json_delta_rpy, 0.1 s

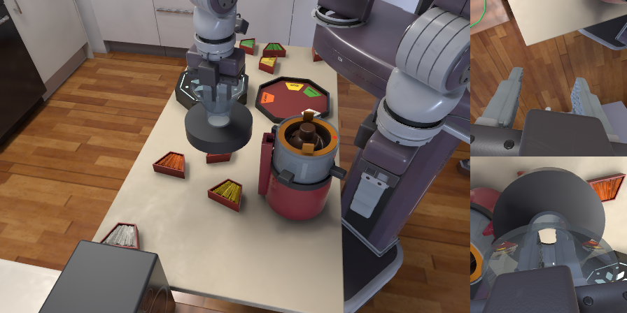R 428 -153 266, 0 0 -100, 58 -81 0, 18. L 374 172 292, 0 0 -100, -97 -26 0, 58. Base. Camera 709 297 678, -40 -56 -72, -81 58 0

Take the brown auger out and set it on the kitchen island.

{"right": {"position": {"x": -13.8, "y": 5.1, "z": 9.9}, "rotation": {"roll": 0.5, "pitch": 0.1, "yaw": 3.6}, "grip": 0.23}, "left": {"position": {"x": -0.3, "y": 0.3, "z": 0.0}}}
